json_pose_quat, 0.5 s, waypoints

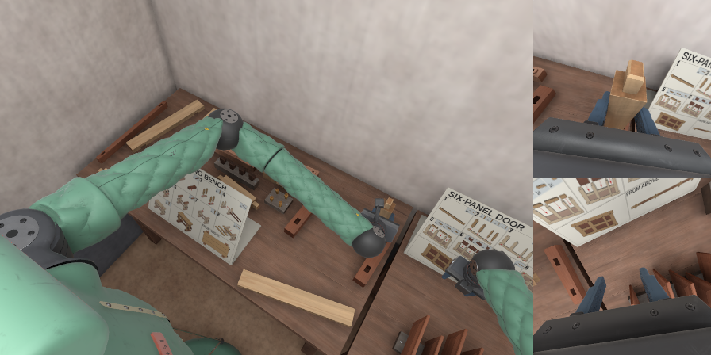R 822 -411 201, 14 0 -99, 0 -100 0, 60. L 844 -132 233, 82 13 -55, 20 -98 6, 40. Base. Camera 234 -222 1193, 38 40 -83, 71 -70 -1
{"right": {"position": [0.822, -0.411, 0.201], "rotation": [0.002, -0.998, -0.001, -0.070], "gripper": 0.060}, "left": {"position": [0.844, -0.132, 0.233], "rotation": [0.019, -0.875, -0.104, -0.473], "gripper": 0.040}, "base": [0.000, 0.000, 0.000]}

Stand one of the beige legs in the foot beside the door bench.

{"right": {"position": [0.822, -0.410, 0.201], "rotation": [0.000, -0.998, -0.001, -0.064]}, "left": {"position": [0.867, -0.181, 0.196], "rotation": [0.029, -0.865, -0.055, -0.498], "gripper": 0.000}}
